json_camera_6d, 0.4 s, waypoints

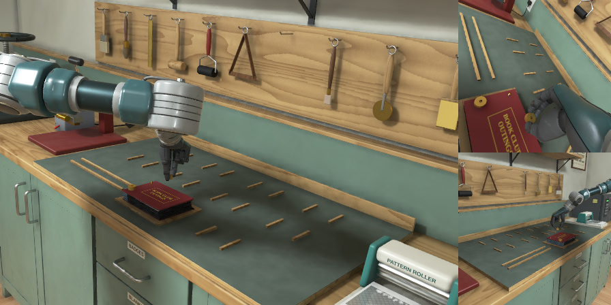R -171 60 1402, -6 94 32, 14 -31 94, 14, tips 16 31 125, 23 61 125, 6 59 125, -10 43 56, -22 42 51. Base. Camera 612, 6 -95 -31
{"arm": {"position": [-0.171, 0.060, 1.402], "rotation": [-0.988, -0.101, 0.118, 0.144, -0.312, 0.939], "gripper": 0.014, "thumb": [0.016, 0.031, 0.125], "index": [0.023, 0.061, 0.125], "middle": [0.006, 0.059, 0.125], "ring": [-0.010, 0.043, 0.056], "little": [-0.022, 0.042, 0.051]}, "base": [0.000, 0.000, 0.000]}

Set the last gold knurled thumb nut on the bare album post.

{"arm": {"position": [-0.217, 0.046, 1.448], "rotation": [-0.996, -0.077, 0.043, 0.066, -0.327, 0.943], "gripper": 0.000, "thumb": [0.017, 0.042, 0.122], "index": [0.022, 0.055, 0.123], "middle": [0.006, 0.054, 0.123], "ring": [-0.010, 0.043, 0.056], "little": [-0.021, 0.041, 0.051]}, "base": [0.000, 0.000, 0.000]}
